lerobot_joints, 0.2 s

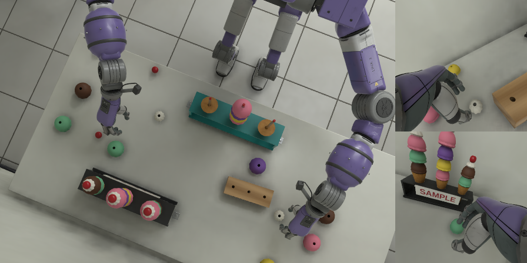R joints 101 67 -81 99 60 -47 60, 590 -298 865, 6 27 -96, 98 -21 0, 36, tips 15 21 124, 24 72 125, 6 72 125, -10 40 66. L joints 88 46 -57 62 69 -49 13, 674 324 807, 0 -17 -98, -100 0 0, 46, tips 15 -16 124, 24 -77 125, 6 -77 125, -10 -40 67. Torso joints 374. Base. Camera 695 16 2256, -12 -5 -99, -37 93 0
{"right_j1.pos": 101.2, "right_j2.pos": 67.3, "right_j3.pos": -81.3, "right_j4.pos": 99.4, "right_j5.pos": 60.1, "right_j6.pos": -46.8, "right_j7.pos": 59.6, "right_grip.pos": 37, "right_thumb_x.pos": 15.0, "right_thumb_y.pos": 21.1, "right_thumb_z.pos": 124.2, "right_index_x.pos": 23.7, "right_index_y.pos": 72.2, "right_index_z.pos": 125.2, "right_middle_x.pos": 5.8, "right_middle_y.pos": 71.8, "right_middle_z.pos": 124.9, "right_ring_x.pos": -9.9, "right_ring_y.pos": 40.4, "right_ring_z.pos": 66.3, "left_j1.pos": 87.9, "left_j2.pos": 45.6, "left_j3.pos": -56.6, "left_j4.pos": 62.0, "left_j5.pos": 68.7, "left_j6.pos": -49.1, "left_j7.pos": 12.7, "left_grip.pos": 47, "left_thumb_x.pos": 15.1, "left_thumb_y.pos": -16.4, "left_thumb_z.pos": 124.2, "left_index_x.pos": 23.6, "left_index_y.pos": -76.9, "left_index_z.pos": 125.4, "left_middle_x.pos": 6.2, "left_middle_y.pos": -77.2, "left_middle_z.pos": 125.2, "left_ring_x.pos": -10.0, "left_ring_y.pos": -40.3, "left_ring_z.pos": 66.6, "t1.pos": 373.7, "forward.pos": 0.0, "left.pos": 0.0, "turn_left.pos": 0.0}

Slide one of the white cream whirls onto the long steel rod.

{"right_j1.pos": 99.3, "right_j2.pos": 64.9, "right_j3.pos": -81.2, "right_j4.pos": 92.2, "right_j5.pos": 54.6, "right_j6.pos": -48.4, "right_j7.pos": 64.5, "right_grip.pos": 38, "right_thumb_x.pos": 15.2, "right_thumb_y.pos": 21.4, "right_thumb_z.pos": 124.3, "right_index_x.pos": 23.7, "right_index_y.pos": 72.8, "right_index_z.pos": 125.3, "right_middle_x.pos": 5.8, "right_middle_y.pos": 71.1, "right_middle_z.pos": 124.5, "right_ring_x.pos": -9.9, "right_ring_y.pos": 40.4, "right_ring_z.pos": 66.6, "left_j1.pos": 87.9, "left_j2.pos": 45.5, "left_j3.pos": -56.6, "left_j4.pos": 62.0, "left_j5.pos": 68.7, "left_j6.pos": -49.2, "left_j7.pos": 12.7, "left_grip.pos": 48, "left_thumb_x.pos": 15.2, "left_thumb_y.pos": -16.1, "left_thumb_z.pos": 124.1, "left_index_x.pos": 23.6, "left_index_y.pos": -76.2, "left_index_z.pos": 125.4, "left_middle_x.pos": 6.2, "left_middle_y.pos": -77.2, "left_middle_z.pos": 125.1, "left_ring_x.pos": -10.0, "left_ring_y.pos": -40.3, "left_ring_z.pos": 66.7, "t1.pos": 373.7, "forward.pos": 0.1, "left.pos": 0.1, "turn_left.pos": 0.0}
